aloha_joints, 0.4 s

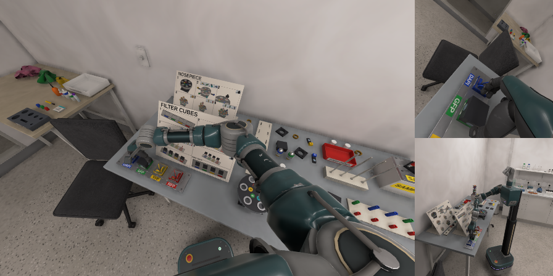R joints 67 5 -91 72 56 -46 23, 555 205 74, -1 0 -100, 61 80 -1, 66, tips 15 6 124, 24 87 126, 6 87 125, -10 41 63, -22 40 58. Torso joints 822. Base. Head -14 51. Camera 129 -19 678, 61 -15 -78, -24 -97 0
[1.178, 0.088, -1.593, 1.264, 0.976, -0.795, 0.406, 0.69, 0.015, 0.006, 0.124, 0.024, 0.087, 0.126, 0.006, 0.087, 0.125, -0.010, 0.041, 0.063, -0.022, 0.040, 0.058, 0.822, 0.000, 0.000, 0.000, -0.244, 0.890]

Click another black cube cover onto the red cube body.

[1.315, 0.214, -1.531, 1.521, 1.040, -0.957, 0.496, 0.69, 0.015, 0.007, 0.124, 0.024, 0.087, 0.126, 0.006, 0.087, 0.125, -0.010, 0.041, 0.067, -0.022, 0.040, 0.058, 0.822, 0.000, 0.000, 0.000, -0.244, 0.890]
